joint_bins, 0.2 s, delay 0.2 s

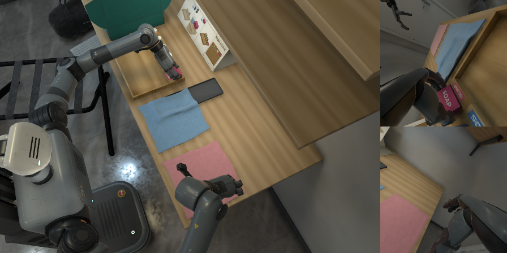R joints 56 75 -21 108 -107 93 -142, 536 -217 263, 0 0 -100, 100 0 0, 96, tips 17 -13 122, 29 106 123, 6 107 125, -18 107 121. L joints 22 66 -5 86 101 -75 -90, 607 426 60, 46 2 -89, -7 100 -1, 59, tips 16 -9 124, 27 -84 125, 6 -85 124, -13 -41 58. Torso joints 542. Base. Camera 352 -384 1207, 17 39 -90, 93 -37 2

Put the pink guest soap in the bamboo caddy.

128 128 128 128 128 128 128 255 128 128 128 128 128 128 128 128 128 128 128 128 142 126 120 117 128 115 135 118 128 128 128 128 128 128 128 128 128 128 128 128 128 128 128 128
